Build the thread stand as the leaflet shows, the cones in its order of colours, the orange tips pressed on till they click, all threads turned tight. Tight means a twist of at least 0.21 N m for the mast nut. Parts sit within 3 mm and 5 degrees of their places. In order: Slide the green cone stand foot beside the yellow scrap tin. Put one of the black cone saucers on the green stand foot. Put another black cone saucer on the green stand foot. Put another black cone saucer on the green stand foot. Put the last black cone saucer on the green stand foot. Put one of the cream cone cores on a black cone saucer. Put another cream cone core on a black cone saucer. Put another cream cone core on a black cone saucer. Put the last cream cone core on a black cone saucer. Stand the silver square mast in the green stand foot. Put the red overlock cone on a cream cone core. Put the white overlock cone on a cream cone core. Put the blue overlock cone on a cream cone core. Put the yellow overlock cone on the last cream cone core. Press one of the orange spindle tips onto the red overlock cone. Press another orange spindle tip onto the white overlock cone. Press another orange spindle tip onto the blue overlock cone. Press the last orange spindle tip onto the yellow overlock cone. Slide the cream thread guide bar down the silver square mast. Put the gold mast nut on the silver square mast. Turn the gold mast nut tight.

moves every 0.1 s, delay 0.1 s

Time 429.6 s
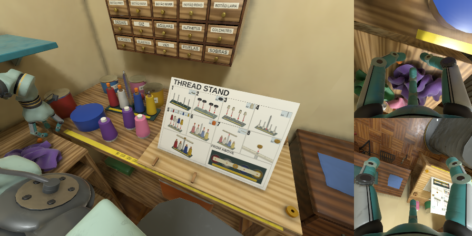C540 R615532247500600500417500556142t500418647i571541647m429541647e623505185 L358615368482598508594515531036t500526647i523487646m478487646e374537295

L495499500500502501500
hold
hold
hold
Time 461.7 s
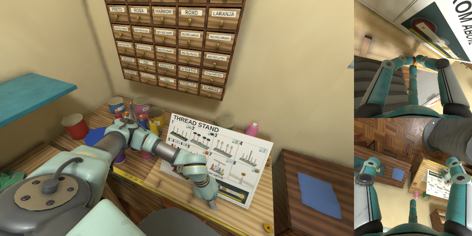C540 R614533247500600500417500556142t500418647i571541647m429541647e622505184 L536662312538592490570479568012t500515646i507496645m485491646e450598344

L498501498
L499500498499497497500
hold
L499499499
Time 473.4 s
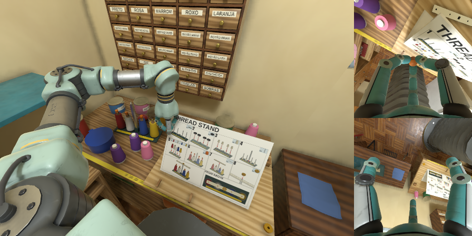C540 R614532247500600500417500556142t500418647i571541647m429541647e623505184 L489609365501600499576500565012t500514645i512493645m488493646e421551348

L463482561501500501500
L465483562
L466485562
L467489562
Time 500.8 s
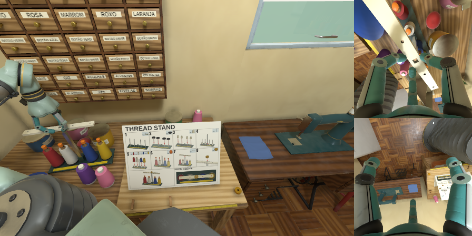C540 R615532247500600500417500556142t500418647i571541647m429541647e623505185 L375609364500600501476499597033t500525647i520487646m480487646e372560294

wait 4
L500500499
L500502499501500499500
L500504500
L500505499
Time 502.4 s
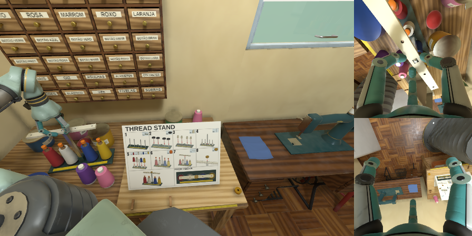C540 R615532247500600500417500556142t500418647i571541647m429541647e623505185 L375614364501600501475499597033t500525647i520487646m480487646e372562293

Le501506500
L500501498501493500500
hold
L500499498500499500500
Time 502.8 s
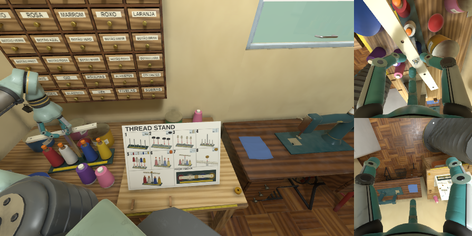C540 R615532247500600500417500556142t500418647i571541647m429541647e623505185 L375615364501600502464499593033t500525647i520487646m480487646e373564293

hold
hold
Lt500498499i499501499m501501499
Lt500501500i499500500m500500501
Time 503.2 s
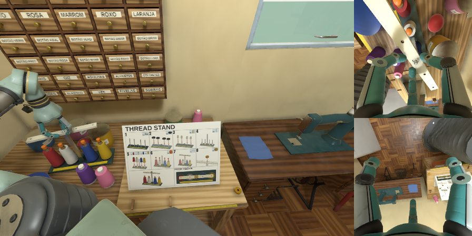C540 R615532247500600500417500556142t500418647i571541647m429541647e623505185 L375615364501600502463499593033t500525647i520487646m480487646e373564293

Lt500502500i501499500m499499500
Lt500503500i503499500m497499500
Lt500504500i504498500m496498500
Lt500507500i508496500m492496500
Lt500508500i509496501m491496501
Li508497501
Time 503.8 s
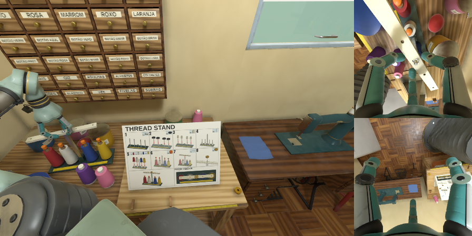C540 R615532247500600500417500556142t500418647i571541647m429541647e623505185 L375616364501600501463499593042t500531647i524485646m476485646e373564293

Lm495498501
Lm497499500
hold
hold
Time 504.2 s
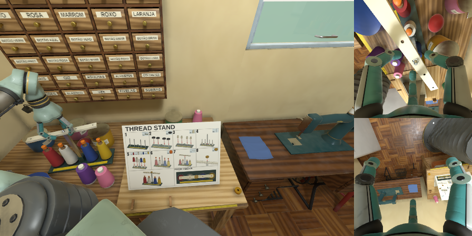C540 R615532247500600500417500556142t500418647i571541647m429541647e623505185 L375616364501600502463499593057t500537647i531482646m468481647e373564293

L500491499i501500500
L501478499
L504462498
L509448497
L520444494
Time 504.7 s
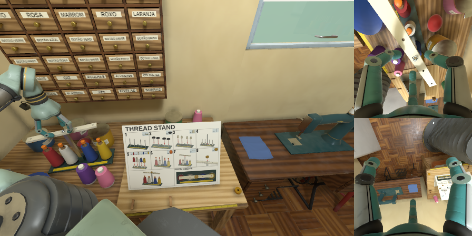C540 R615532247500600500417500556142t500418647i571541647m429541647e623505185 L375610364501600502463499593058t500537647i532482646m468481647e373562294

Re500500500 L536448491500500500500e501474504
L552462489500497500500e502477504
L563480486499493500500
L568495484499491500500
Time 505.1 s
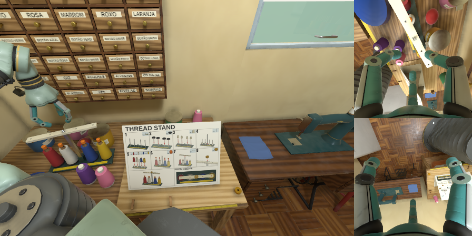C540 R615532247500600500417500556142t500418647i571541647m429541647e623505185 L384594363501600502462498593058t500537647i532482646m468481647e373554295

L570505483499491500500
L570509483500492499500
L570511484500492499500
L570512484500493499500
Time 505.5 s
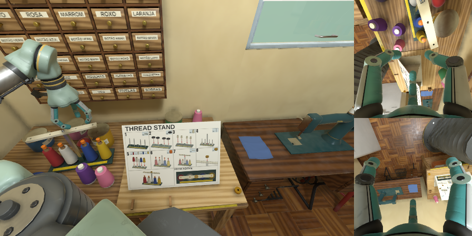C540 R615532247500600500417500556142t500418647i571541647m429541647e623505185 L407594358500600502454498589058t500537647i532482646m468481647e374554298

L570512484499493499500
L570512483499493499500
L570512483499493499500
L570512483500493500500
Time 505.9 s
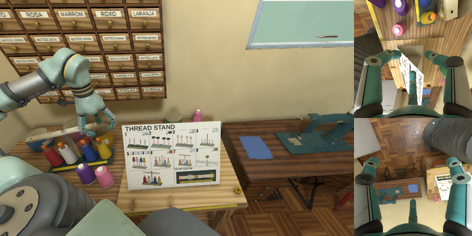C540 R615532247500600500417500556142t500418647i571541647m429541647e623505185 L430598353500600501447499585058t500537647i532482646m468481647e378555307

L570512483500493500500
L570512483500493499500
Re501500501 L570512484500493499500e545490550
L570512484499493499500
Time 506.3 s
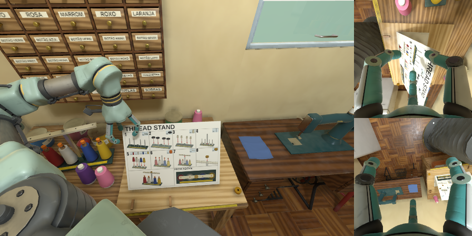C540 R615532247500600500417500556142t500418647i571541647m429541647e623505185 L452603349499600501440499580058t500537647i532482646m468481647e388553322

L570511484500492499500
L570511483500492499500
L570512483500493499500
L570512483499493499500
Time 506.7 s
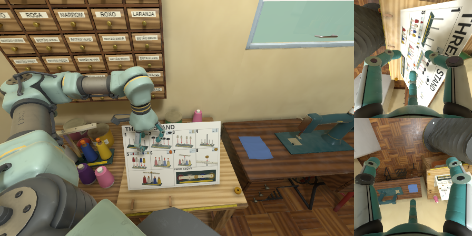C540 R614532247500600500417500556142t500418647i571541647m429541647e623505184 L475607344500600501434499575058t500537647i532482646m468481647e405551339

L570513484499493499500e577505534
L570512484500493499500
L570512484500493500500
L570512483500493500500
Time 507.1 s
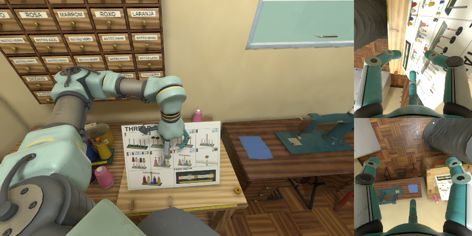C540 R614532247500600500417500556142t500418647i571541647m429541647e622505184 L498611339500600500428500570058t500537647i532482646m468481647e429552351

L570512483500493499500e577508511
L570512484500493499500
L569512484500493499500
L569513484500493499500
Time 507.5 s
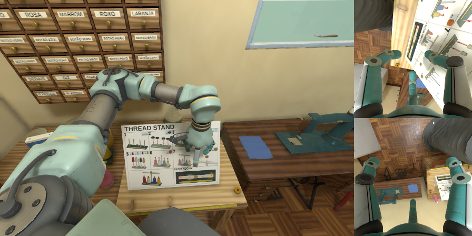C540 R614532247500600500417500556142t500418647i571541647m429541647e622505184 L521616334499600500423499564058t500537647i532482646m468481647e455555355

L569513484500493499500
L568515484500492499500
L567518485500491499500
L562527486500491499500
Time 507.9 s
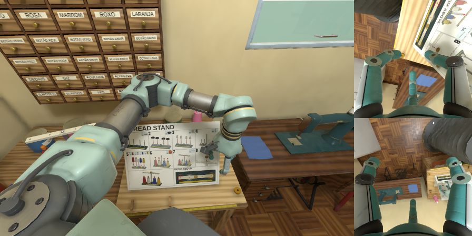C540 R614532247500600500417500556142t500418647i571541647m429541647e622505184 L544621329499600500418500557058t500537647i532482646m468481647e478559353

L555538487
L543549490
L530559493
L517563496
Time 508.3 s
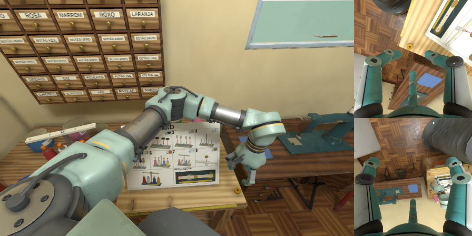C540 R614532247500600500417500556142t500418647i571541647m429541647e622505184 L563632325499600499414500551058t500537647i532482646m468481647e496567346

L507562497
L501554499
L499542499
L498528500
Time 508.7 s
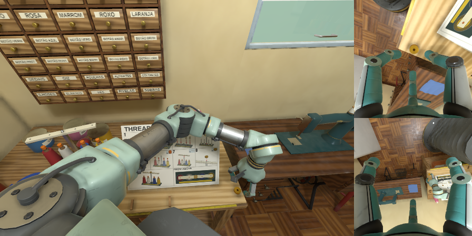C540 R614532247500600500417500556142t500418647i571541647m429541647e622505184 L568652324500600499414500551058t500537647i532482646m468481647e501580341

L499514499
hold
L499501500500500500500
L498500500
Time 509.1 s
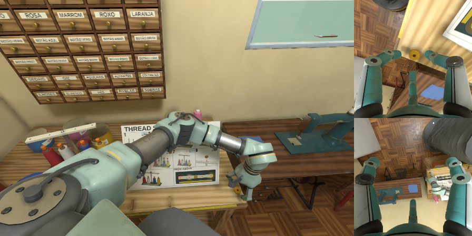C540 R614532247500600500417500556142t500418647i571541647m429541647e622505184 L568659324500600500414500551058t500537647i532482646m468481647e501585339

L498499500
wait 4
L498498501
hold
hold
